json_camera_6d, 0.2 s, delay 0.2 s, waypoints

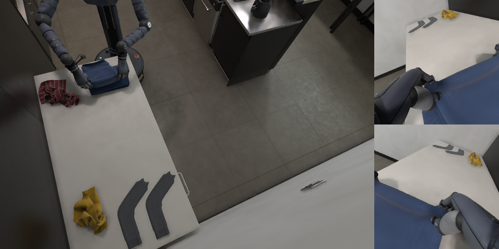R -690 -292 1586, 19 24 95, 40 87 -30, 0, tips 19 45 121, 20 63 126, 4 59 124, -13 54 122, -27 56 109. L -507 -358 1641, -44 46 77, -40 -87 29, 0, tips 16 -47 121, 22 -61 126, 2 -59 126, -13 -52 122, -27 -53 109. Base. Camera 2252, 11 -41 -90
{"right": {"position": [-0.690, -0.292, 1.586], "rotation": [0.896, -0.438, -0.067, 0.402, 0.867, -0.295], "gripper": 0.000, "thumb": [0.019, 0.045, 0.121], "index": [0.020, 0.063, 0.126], "middle": [0.004, 0.059, 0.124], "ring": [-0.013, 0.054, 0.122], "little": [-0.027, 0.056, 0.109]}, "left": {"position": [-0.507, -0.358, 1.641], "rotation": [-0.809, 0.178, -0.561, -0.395, -0.871, 0.293], "gripper": 0.000, "thumb": [0.016, -0.047, 0.121], "index": [0.022, -0.061, 0.126], "middle": [0.002, -0.059, 0.126], "ring": [-0.013, -0.052, 0.122], "little": [-0.027, -0.053, 0.109]}, "base": [0.000, 0.000, 0.000]}

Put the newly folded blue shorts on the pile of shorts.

{"right": {"position": [-0.687, -0.282, 1.589], "rotation": [0.904, -0.423, -0.071, 0.390, 0.880, -0.272], "gripper": 0.000, "thumb": [0.021, 0.077, 0.101], "index": [0.020, 0.035, 0.114], "middle": [0.005, 0.049, 0.120], "ring": [-0.013, 0.054, 0.122], "little": [-0.027, 0.057, 0.109]}, "left": {"position": [-0.504, -0.348, 1.644], "rotation": [-0.804, 0.186, -0.565, -0.391, -0.881, 0.267], "gripper": 0.000, "thumb": [0.021, -0.077, 0.101], "index": [0.019, -0.034, 0.114], "middle": [0.004, -0.046, 0.119], "ring": [-0.013, -0.051, 0.122], "little": [-0.027, -0.054, 0.109]}, "base": [0.000, 0.000, 0.000]}
